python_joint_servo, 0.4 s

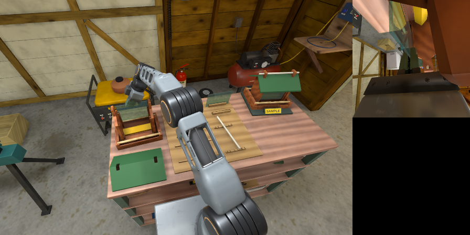R joints -15 55 55 34 68 88, 638 254 1051, -4 53 -85, -100 -8 0, 2. Torso joints 574. Base. Head -12 48. Camera 17 150 1600, 65 -14 -74, -21 -98 0
arm.servo_j([-0.260, 0.957, 0.952, 0.592, 1.190, 1.541])
arm.gripper.move(0.002)
torso.move(0.574)
base.move(0.000, 0.000, 0.000)
head.move(-0.210, 0.838)

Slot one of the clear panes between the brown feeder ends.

arm.servo_j([-0.260, 1.000, 0.977, 0.608, 1.135, 1.500])
arm.gripper.move(0.000)
